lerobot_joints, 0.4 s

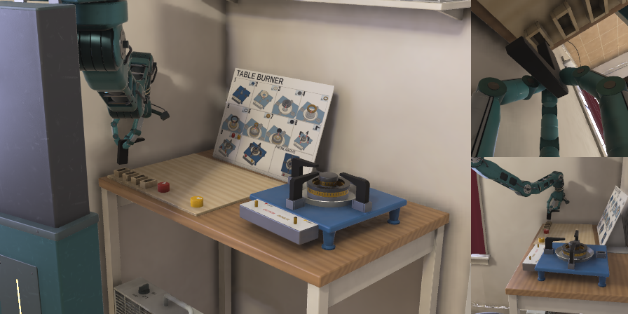R joints -31 52 57 6 -90 -156, 512 330 109, -45 14 -88, -88 -24 41, 10, tips 0 -10 149, 18 11 153, -7 4 152. Torso joints 715. Base. Camera -923 -949 646, 81 50 -29, 52 -85 0
{"j1.pos": -30.7, "j2.pos": 52.5, "j3.pos": 56.7, "j4.pos": 6.4, "j5.pos": -90.3, "j6.pos": -155.9, "grip.pos": 7, "thumb_x.pos": 0.0, "thumb_y.pos": -10.4, "thumb_z.pos": 149.1, "index_x.pos": 18.5, "index_y.pos": 10.7, "index_z.pos": 153.0, "middle_x.pos": -6.9, "middle_y.pos": 4.0, "middle_z.pos": 151.7, "t1.pos": 714.8, "forward.pos": 0.0, "left.pos": 0.0, "turn_left.pos": 0.0}

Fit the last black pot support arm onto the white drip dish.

{"j1.pos": -22.7, "j2.pos": 49.2, "j3.pos": 68.0, "j4.pos": 2.2, "j5.pos": -100.6, "j6.pos": -146.1, "grip.pos": 0, "thumb_x.pos": 0.0, "thumb_y.pos": -8.9, "thumb_z.pos": 148.4, "index_x.pos": 4.0, "index_y.pos": 2.0, "index_z.pos": 145.5, "middle_x.pos": 4.1, "middle_y.pos": -2.5, "middle_z.pos": 145.1, "t1.pos": 714.8, "forward.pos": -0.1, "left.pos": 0.0, "turn_left.pos": 0.0}
